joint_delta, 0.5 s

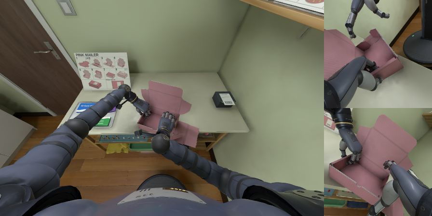R joints 14 9 -61 118 -32 -97 70, 422 -2 887, 27 4 -96, 93 -26 25, 96, tips 15 -36 106, 18 133 105, 7 127 110, -12 131 104, -31 125 83. L joints 51 24 -57 59 90 -81 -89, 548 125 820, 1 0 -100, 35 94 0, 4, tips 16 -40 122, 22 -58 124, 5 -59 124, -12 -61 121, -26 -59 109. Torso joints 746. Base. Head 0 52. Camera 124 -1 1450, 62 0 -79, 0 -100 0

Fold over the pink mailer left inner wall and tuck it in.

R556459426444493545431500t500500500i502497502m498504498r500501500l500500500 L500497499492499500497496t503473486i498517493m500505498r500502499l500502500 T499 B500500500 E500500
